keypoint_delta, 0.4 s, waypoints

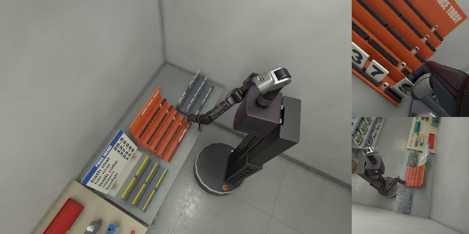R 94 1392 644, -12 99 7, -87 -14 48, 1, tips 13 30 104, 20 43 105, 5 43 105, -9 35 47, -18 36 43. Base. Camera 1483, -1 90 45, 100 1 0

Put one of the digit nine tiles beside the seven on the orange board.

R495501502503499500511501496t501509497i499495498m500495498r500500500l500500500 B500500500
